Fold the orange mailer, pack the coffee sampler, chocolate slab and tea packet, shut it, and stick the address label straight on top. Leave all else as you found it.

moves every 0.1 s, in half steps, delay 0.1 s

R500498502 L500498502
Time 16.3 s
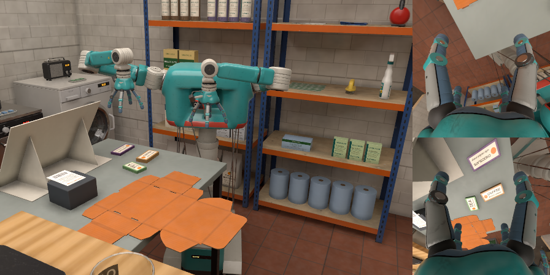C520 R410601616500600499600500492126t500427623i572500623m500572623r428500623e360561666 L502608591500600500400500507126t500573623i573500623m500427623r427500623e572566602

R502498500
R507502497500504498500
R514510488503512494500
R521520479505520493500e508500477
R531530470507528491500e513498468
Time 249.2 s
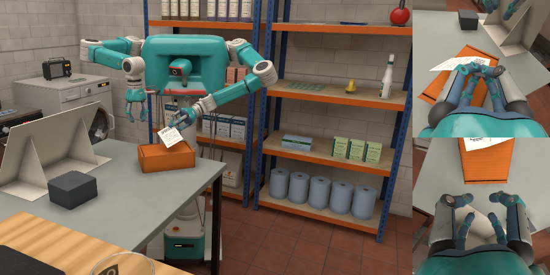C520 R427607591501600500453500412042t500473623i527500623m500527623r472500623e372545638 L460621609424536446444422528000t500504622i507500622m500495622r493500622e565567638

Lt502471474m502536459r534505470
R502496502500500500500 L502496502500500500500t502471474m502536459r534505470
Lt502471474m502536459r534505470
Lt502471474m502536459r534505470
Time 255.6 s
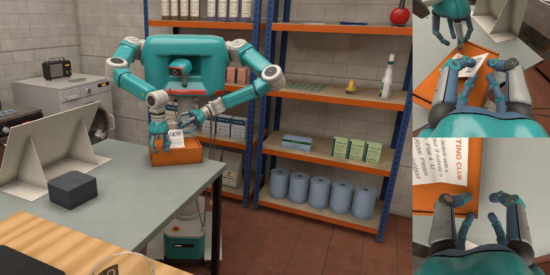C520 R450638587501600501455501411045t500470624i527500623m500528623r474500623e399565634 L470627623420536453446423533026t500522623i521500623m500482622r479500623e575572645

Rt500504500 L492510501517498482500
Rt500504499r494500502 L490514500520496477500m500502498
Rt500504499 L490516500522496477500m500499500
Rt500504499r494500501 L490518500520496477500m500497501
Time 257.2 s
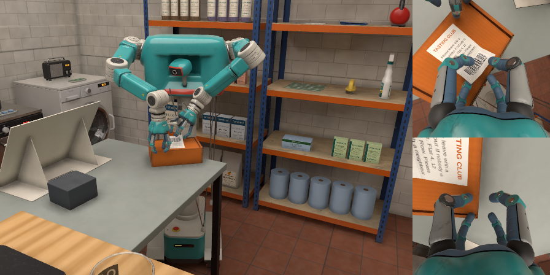C520 R450638587500600500455500411043t500471623i528500623m500528623r473500623e399565634 L466635623447577465418443500038t500526623i526500623m500474623r474500623e547546632

L492496497510488487500t500504500i505500500m500495500r495500500
L490496497510490487500t500505500i505500500m500495500r495500500
L490496497510490487500t500504500i504500500m500496500r496500500
Rr493500502 L493498495510488487500t500505500i505500500m500495500r495500500
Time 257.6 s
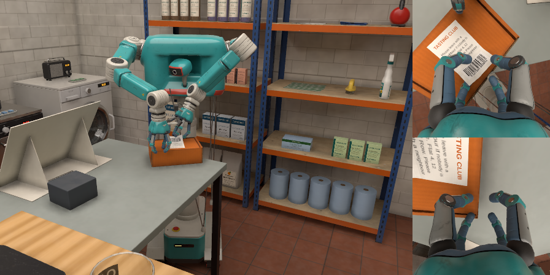C520 R450638587500600500455500411042t500473623i528500623m500528623r473500623e399565634 L464635622457584467413451490049t500531623i531500623m500469623r469500623e537538632

L493498495512488490500t500504500i504500500m500495500r496500500
L493498495512490490500t500504500i505500500m500495500r495500500
L493500495512490488500t500504500i504500500m500496500r496500500
L493500493512490488500t500504500i505500500m500496500r495500500
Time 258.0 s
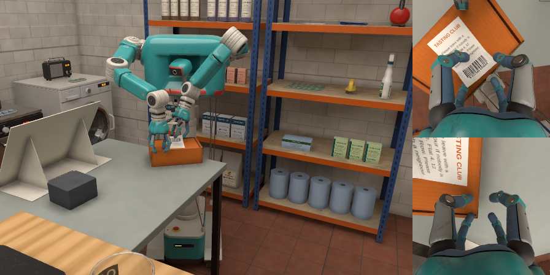C520 R450638587500600500455500411042t500473623i528500623m500528623r472500623e399565634 L463635621468590472411461477060t500537623i537500623m500463623r463500623e524530635

L495500493512490490500t500504500i504500500m500496500r496500500
L499500496509490491500t500504500i504500500m500496500r496500500
Rr493500503 L500498498507492493500e481494507
L508498501505496497500t500501500
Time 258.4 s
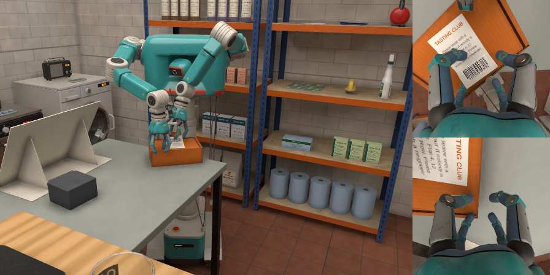C520 R450638587500600500455500411042t500473623i528500623m500528623r472500623e399565634 L462636620475594476410469469068t500541623i541500623m500459623r459500623e517526638

L514498504e519504493
L518498503e526504492
Rr492500502 L518498503
L516498504
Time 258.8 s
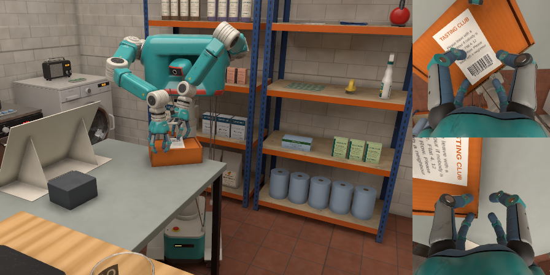C520 R450638587500600500455500411042t500473623i528500623m500528623r472500623e399565634 L465636621476594477410470468070t500542623i541500623m500459623r458500623e519526637

L514498504
L510498503
L504498501
hold
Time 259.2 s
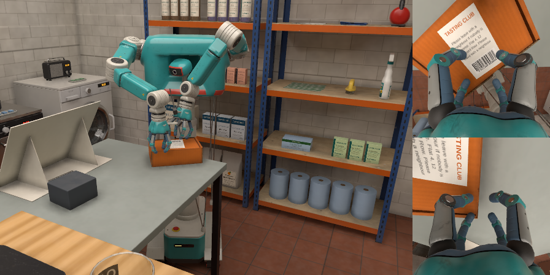C520 R450638587500600500455500411042t500473623i528500623m500528623r472500623e399565634 L468636621476594477410470468070t500542623i541500623m500459623r458500623e522526637

hold
R496498501 L516478500497502504500
R496490501 L534458501493506507500
R499480504 L545452499491508509500
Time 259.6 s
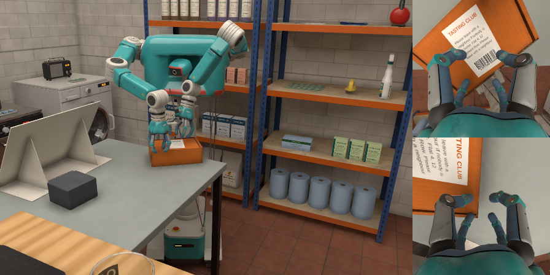C520 R450638587500600500455500411042t500473623i528500623m500528623r469500624e399565634 L470633621474594476410468469070t500542623i541500623m500459623r458500623e524525636

R507472509r497500501e492478497 L551456498493508509500
R518476525498502500500r504500499 L564458491490510511500
R529488539500506500500r506500498 L581460484488514512500
R538496546500506500500r506500498 L594460480486514514500
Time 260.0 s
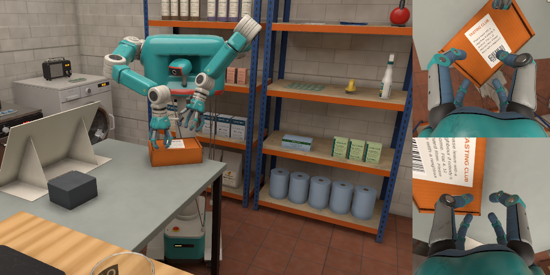C520 R453634591500600500453500412042t500473623i528500623m500528623r469500624e398561633 L485623618464589471412458480070t500542623i541500623m500459623r458500623e549519637

R541498549500506500500 L599456476485514516500
R541500553500506500500 L601456477485516516500
R539502550500506500500 L598458478485516516500
R527508534500504500500 L577466483488512512500
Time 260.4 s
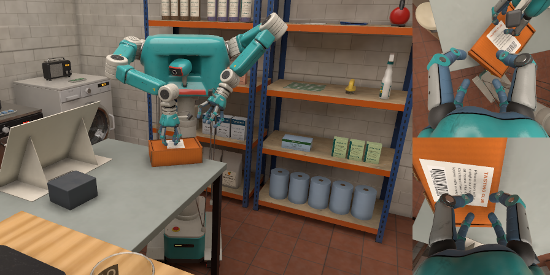C520 R461635600500600500449500414042t500473623i528500623m500528623r472500623e399561633 L503615613452581467415447494070t500542623i541500623m500459623r458500623e571517645

R513514518 L552476488493506509500
R505520509 L525486494
R499520504
R500512502 L500496500498502500500
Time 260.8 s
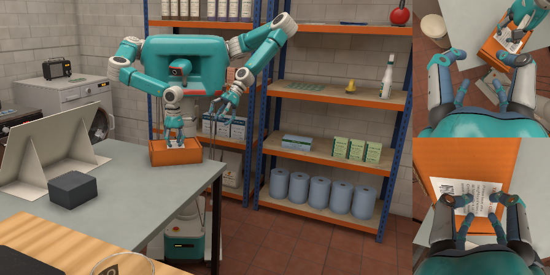C520 R464638604500600500448500414042t500473623i527500623m500528623r472500623e402563634 L513611611446577465418442500070t500542623i541500623m500459623r458500623e584516653

hold
Rm500500501 L500498500500500500500
Rr501500500
Ri501500501
hold
R496506499
R492506489i502500501
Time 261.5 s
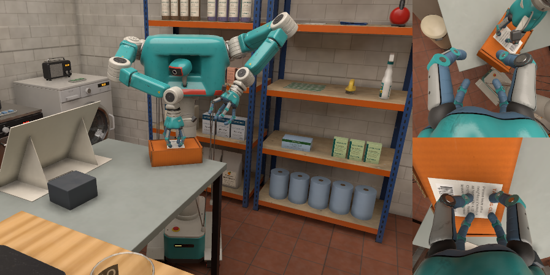C520 R464638604500600499448499414042t500473623i527500623m500528623r472500623e402564634 L513611611446577465418442500070t500542623i541500623m500459623r458500623e584516653

R487506478
R484506471502502500500
R482506471m500504501 L498498500
R482506471i503500501m500505502r499500500
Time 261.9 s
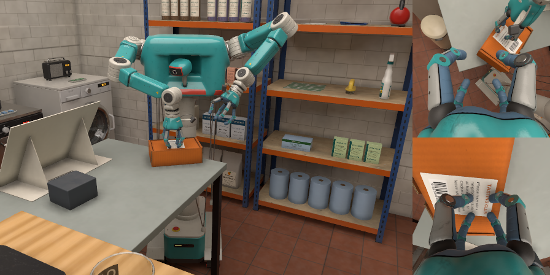C520 R463638600501600499448500415039t500473623i526500623m500524622r473500623e402564634 L513611611446577465418442500070t500542623i541500623m500459623r458500623e584516653

R482506471i504500501m500505502
R482506471m500506502
R482506471m500507502
R482504471i501500500m500508502
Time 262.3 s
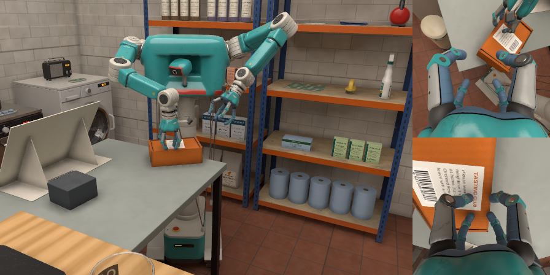C520 R460639594501600500448500415038t500472623i528500623m500524622r473500623e403565634 L513611611446577465418442500070t500542623i541500623m500459623r458500623e584516653

R482504471i499500500m500501500r499500501e510498500
R489506482i498500500m500498499
R493506491
Rt500502500
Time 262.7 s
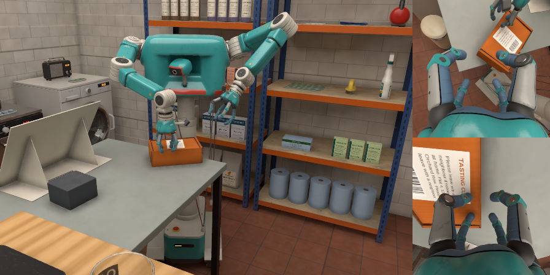C520 R458638590501600501448501415045t500471623i529500623m500530624r473500623e404564634 L513611611446577465418442500070t500542623i541500623m500459623r458500623e584516653

hold
R496502497t500503500r498500501
R496490501
R499476510t500503500r498500501
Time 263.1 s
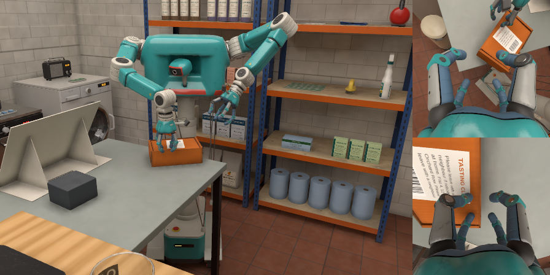C520 R457638590500600501448501415043t500472623i528500623m500528623r473500623e404564634 L513611611446577465418442500070t500542623i542500623m500459623r458500623e584516653

R510474542t500501500r500500501
R521484574t500499500r501500500
R525494587
R525498589
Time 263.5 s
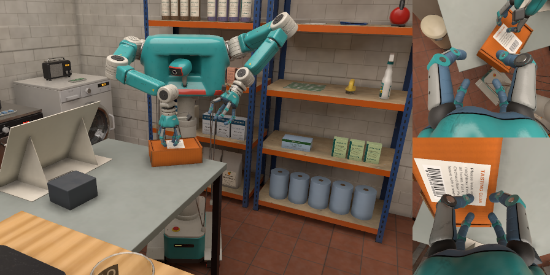C520 R460635600500600500448500415042t500473623i528500623m500528623r472500624e400562634 L513611611446577465418442500070t500542623i541500623m500459623r458500623e584516653

R525500589t500499500e494494499
R524502582
R516512555
R507524523
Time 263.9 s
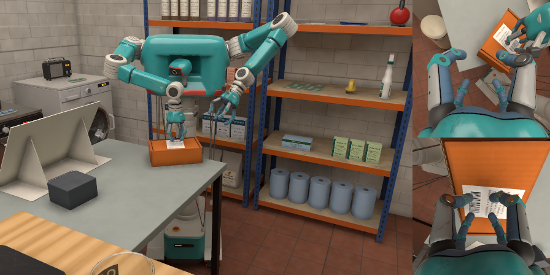C520 R466636617500600499448500415043t500472623i528500623m500528623r472500624e398561633 L513611611446577465418442500070t500542623i542500623m500459623r458500623e584516653

R503520494
R503506478
R505502468
R505502464
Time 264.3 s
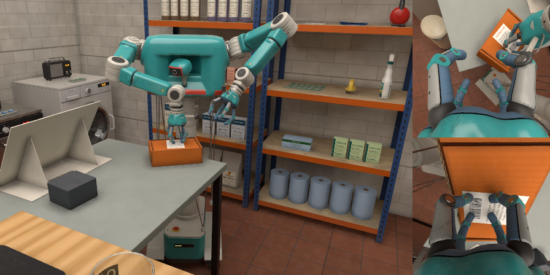C520 R467639615500600500448500415041t500472623i526500623m500526622r472500624e400564634 L513611611446577465418442500070t500542623i541500623m500459623r458500623e584516653

R506502462i503500501m500502501
R506502462i504500501
R505502464m500503502
R505500468i505500502m500504502
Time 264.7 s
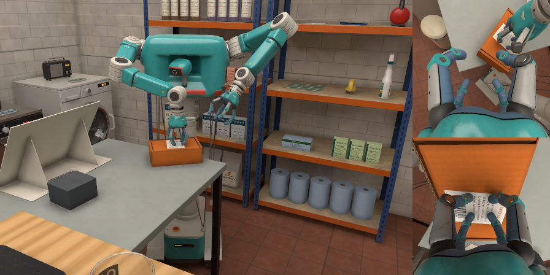C520 R468639608500600500448500415040t500472623i525500622m500525622r472500623e403564634 L513611611446577465418442500070t500542623i541500623m500459623r458500623e584516653

R499490482
R492480501i505500502m500505502
R484478524i502500500
R478484541i499500499m500500499e464484497
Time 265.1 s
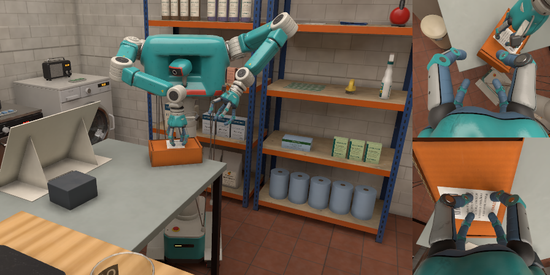C520 R468636606500600500448500415044t500472623i530500624m500529624r472500623e404563634 L513611611446577465418442500070t500542623i541500623m500459623r458500623e584516653

R472494552i498500499m500499499e460488498
R472502552e462494500
R480514537m500499500
R492522513
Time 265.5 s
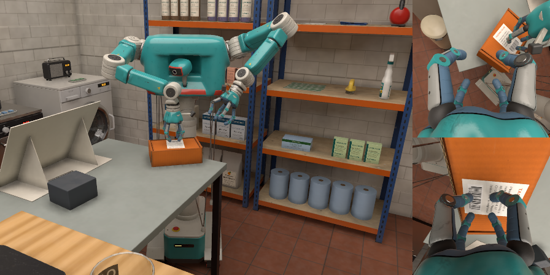C520 R462636616500600500448500415043t500472623i528500623m500528623r472500623e396561634 L513611611446577465418442500070t500542623i541500623m500459623r458500623e584516653

R502516488
R507504469
R508502461
R508502459m500503501
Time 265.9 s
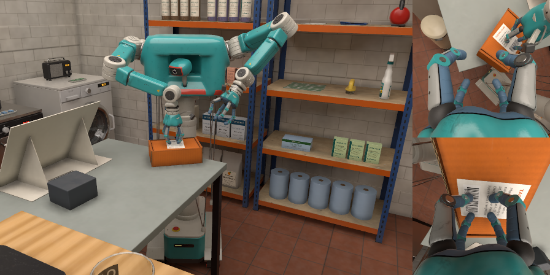C520 R463639613500600500448500415040t500472623i526500622m500525622r472500623e396563634 L513611611446577465418442500070t500542623i541500623m500459623r458500623e584516653

R506502458m500504501
R506502460i503500501m500505501
R504502474
Ri504500502m500506502
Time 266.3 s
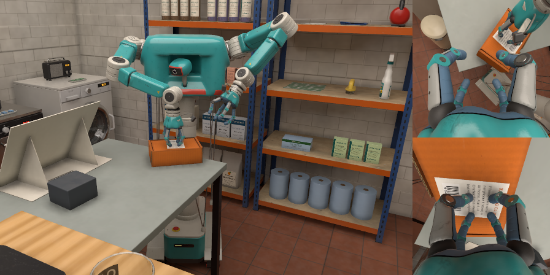C520 R464639605500600500448500415040t500472623i526500622m500525622r472500623e401564634 L513611611446577465418442500070t500542623i541500623m500459623r458500623e584516653

hold
Ri505500502
R498500498m500506502r500500499 L498502502498502500500
R498478498i506500502 L489522506493512503500
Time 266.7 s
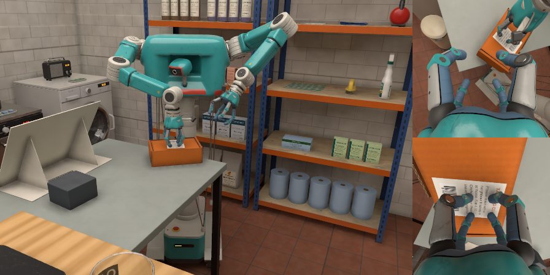C520 R464639605500600500448500415041t500472623i526500623m500526622r472500623e401564634 L513611611446577465418443501070t500542623i541500623m500459623r458500623e584516653

R496454497m500506502 L480542511487524504500
R492446501i501500500m500500501 L478546513485526506500
R479450507i498500499m500497499r500500501 L480540513487524506500
R452452511i497500499e448464498 L480538515487524504500
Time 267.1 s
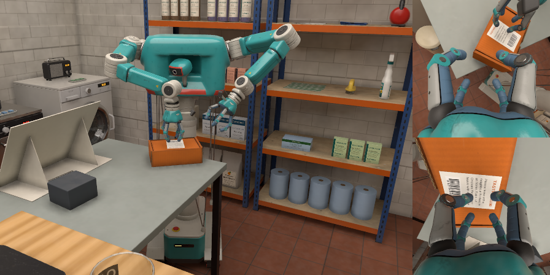C520 R462630604500600500448500415046t500472623i530500624m500531624r472500622e399560633 L509619613438572468422441518070t500542623i542500623m500459623r458500623e588528651

R429452512e427460503 L476544515485528504500
R419454514 L476548515485528506500
R419454516m500499500 L476548515485528506500
R419454516 L474548514485528506500
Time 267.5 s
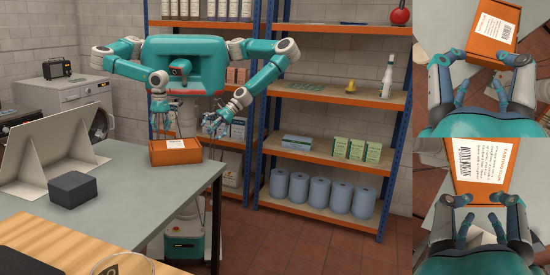C520 R448621607500600499448500415043t500472623i528500623m500528623r472500623e384552634 L504629616430567474429441540070t500542623i542500623m500459623r458500623e590543650

R417454516 L472546512485528506500
R417456514 L467542507487522504500
R421456514 L461534502491514503500
R435462513 L460526498
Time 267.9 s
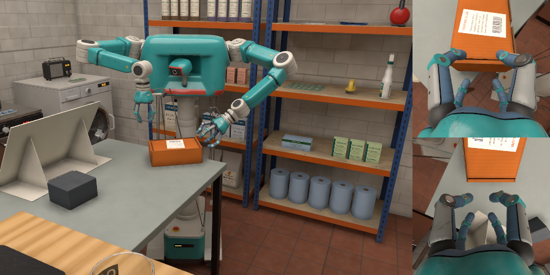C520 R428610611500600499448500415042t500472623i528500623m500528623r472500623e363544642 L496640618423562482441444558070t500542623i542500623m500459623r458500623e587560649

R454472509 L460516494
R477484505e480484513 L463508492500500500500
R491494503 L465500491
L463498492
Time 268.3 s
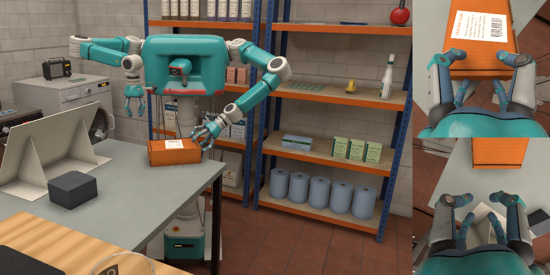C520 R421607612500600500448500415042t500472623i528500623m500528623r472500623e358542645 L489643617423561482442444559070t500542623i542500623m500458623r458500623e582563646

L463498492
L465498493
L465496493
L463496492m500500501
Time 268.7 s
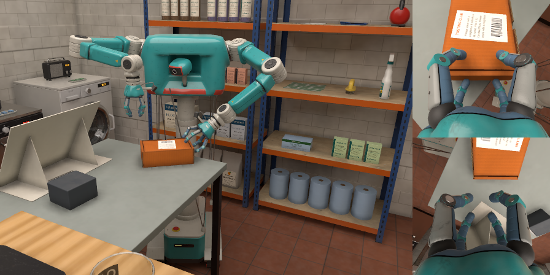C520 R421607612500600500448500415042t500472623i528500623m500528623r472500623e358541645 L481643615423562482441444559070t500542623i542500623m500458623r458500623e575564642

L462496494
L464498495
L467498493m500501500
L479496495m500502500r501500500
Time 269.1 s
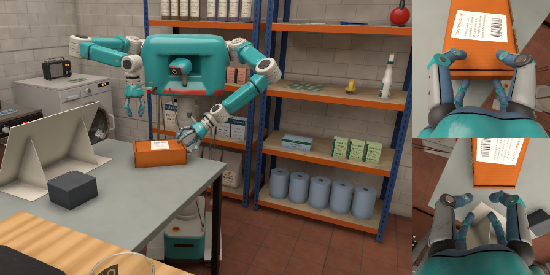C520 R421607612500600500448500415042t500472623i528500623m500528623r472500623e358541645 L473643613423562482442444559071t500542623i542500623m500457624r458500623e568564639

L492496499
hold
hold
hold
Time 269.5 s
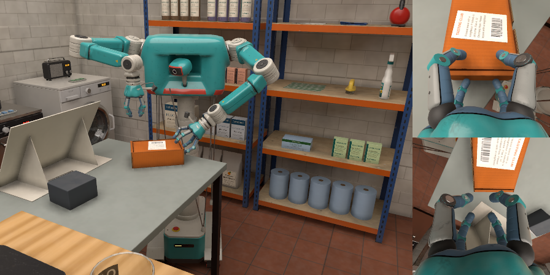C520 R421607612500600500448500415042t500472623i528500623m500528623r472500623e358541645 L471643612423561482442444559070t500542623i542500623m500458624r458500623e566564638

Lm500500499
L502498502
hold
Lm500499500
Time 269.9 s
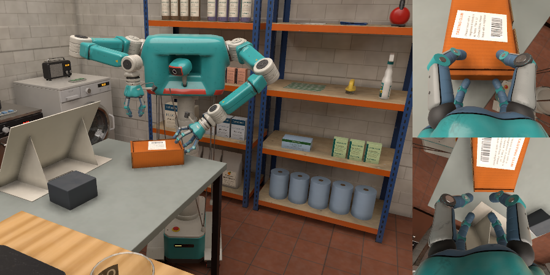C520 R421607612500600500448500415042t500472623i528500623m500528623r472500623e358541645 L471643612423561482441444559069t500542623i542500623m500459623r458500623e566564638

hold
hold
L523492508
L547484513
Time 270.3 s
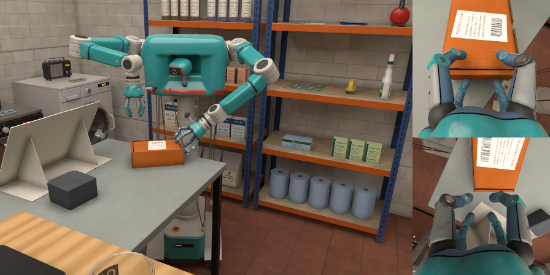C520 R421607612500600500448500415042t500472623i528500623m500528623r472500623e358541645 L472643613423561482442444559070t500542623i542500623m500458623r458500623e566564638

L563470513
L569454510
L573440509
L573434509
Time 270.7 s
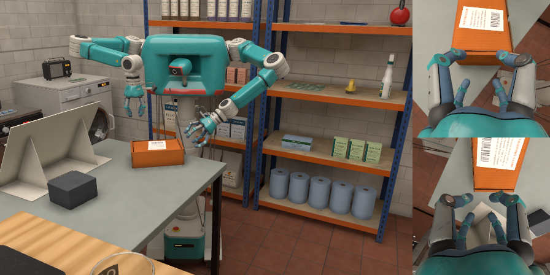C520 R421607612500600500448500415042t500472623i528500623m500528623r472500623e358541645 L488634615423561482441444559070t500542623i542500623m500458623r458500623e581555644

L576432507
L576430507
L576430507
L570434506
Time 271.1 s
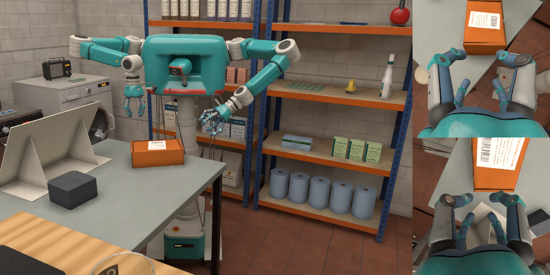C520 R421607612500600500448500415042t500472623i528500623m500528623r472500623e358541645 L502621616423561482441444559070t500542623i542500623m500458623r458500623e591544651

L544458505e524458532
hold
hold
R500496500
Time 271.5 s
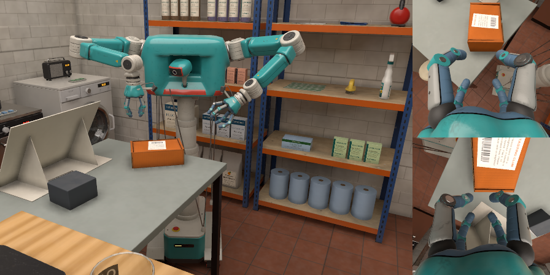C520 R421607612500600500448500415042t500472623i528500623m500528623r472500623e358542645 L510614616423561482442444559070t500542623i542500623m500458623r458500623e597535658

hold
hold
hold
hold
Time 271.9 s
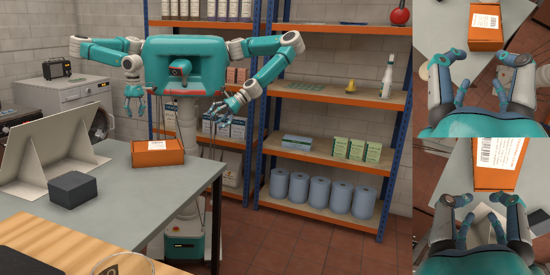C520 R421607612500600500448500415042t500472623i528500623m500528623r472500623e358542645 L510614616423561482442444559070t500542623i542500623m500458623r458500623e597535657

hold
hold
hold
hold
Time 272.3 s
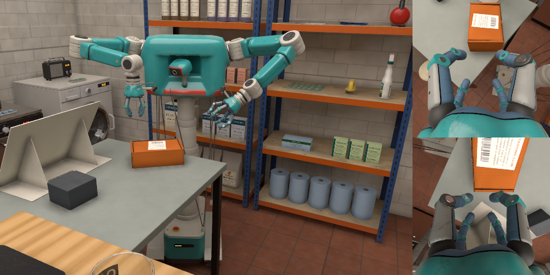C520 R421607612500600500448500415042t500472623i528500623m500528623r472500623e358542645 L510614616423561482442444559070t500542623i542500623m500458623r458500623e597535657

hold
hold
hold
hold
